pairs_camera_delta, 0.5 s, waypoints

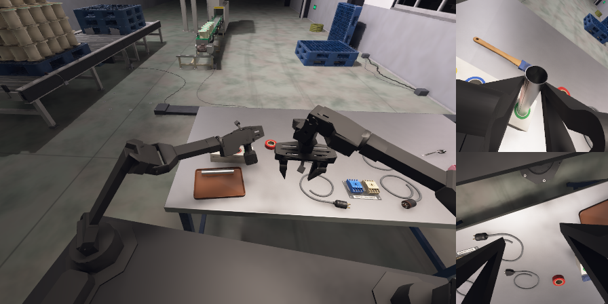R 203 69 575, 4 71 70, -99 -6 11, 66. L 66 -77 850, 3 -13 99, 96 -27 -6, 21. Camera 664, 0 -75 -67

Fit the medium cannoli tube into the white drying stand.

R: position x=+0 y=+0 z=+0 rotation rx=+0.0 ry=+0.0 rz=+0.0 | L: position x=+19 y=+7 z=+2 rotation rx=+0.7 ry=+3.3 rz=+17.1 grip=-10
